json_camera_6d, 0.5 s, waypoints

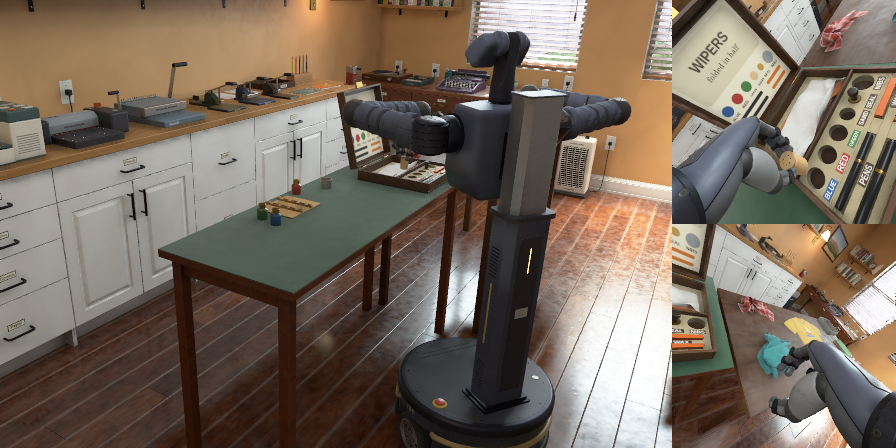R 667 -368 2422, -7 85 52, -23 -52 82, 39, tips 15 20 124, 24 74 126, 7 74 125, -10 40 66, -21 39 59. L 267 -265 2347, -3 93 36, 47 33 -82, 20, tips 15 -27 125, 24 -62 125, 6 -62 125, -10 -43 56, -22 -41 51. Base. Camera 1510, 3 -93 -37
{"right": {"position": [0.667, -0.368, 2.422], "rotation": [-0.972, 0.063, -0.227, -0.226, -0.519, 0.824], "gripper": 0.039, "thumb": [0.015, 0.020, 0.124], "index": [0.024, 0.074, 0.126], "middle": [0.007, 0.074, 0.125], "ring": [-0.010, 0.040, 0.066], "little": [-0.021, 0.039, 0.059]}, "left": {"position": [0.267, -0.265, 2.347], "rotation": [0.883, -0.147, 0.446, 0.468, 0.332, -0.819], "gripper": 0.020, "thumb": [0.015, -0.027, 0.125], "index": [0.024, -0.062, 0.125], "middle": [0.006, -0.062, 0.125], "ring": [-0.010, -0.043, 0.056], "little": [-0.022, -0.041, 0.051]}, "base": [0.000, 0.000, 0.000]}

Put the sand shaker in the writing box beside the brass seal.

{"right": {"position": [0.666, -0.368, 2.421], "rotation": [-0.972, 0.063, -0.227, -0.226, -0.520, 0.824], "gripper": 0.038, "thumb": [0.015, 0.020, 0.124], "index": [0.024, 0.074, 0.126], "middle": [0.006, 0.074, 0.125], "ring": [-0.010, 0.040, 0.066], "little": [-0.022, 0.039, 0.059]}, "left": {"position": [0.326, -0.283, 2.416], "rotation": [0.886, -0.150, 0.440, 0.464, 0.336, -0.820], "gripper": 0.005, "thumb": [0.016, -0.038, 0.121], "index": [0.023, -0.054, 0.123], "middle": [0.006, -0.058, 0.123], "ring": [-0.010, -0.043, 0.056], "little": [-0.021, -0.041, 0.051]}, "base": [0.000, 0.000, -0.001]}
